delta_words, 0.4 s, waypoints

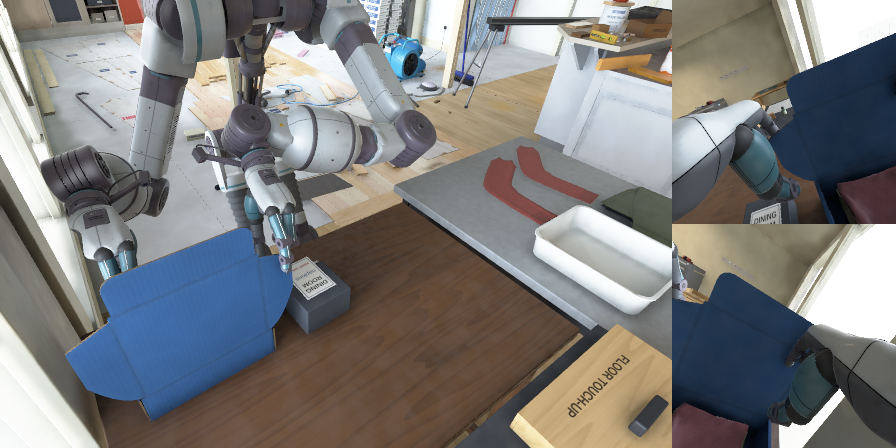R -305 507 437, 29 87 -40, 42 -49 -76, 48, tips 21 11 153, 21 105 155, 9 54 92. L -106 514 560, 4 92 -39, -62 33 72, 49, tips 21 -10 153, 21 -105 155, 9 -55 92. Base. Camera 736, 2 61 79, 100 -3 0

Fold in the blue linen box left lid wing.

R right 0 open 1t500500500i499500500m500500500 L left 20 away 16 tipnear 1 cw 1 tipleft 1 close 1t500500500i500500499m500500500 B499500500
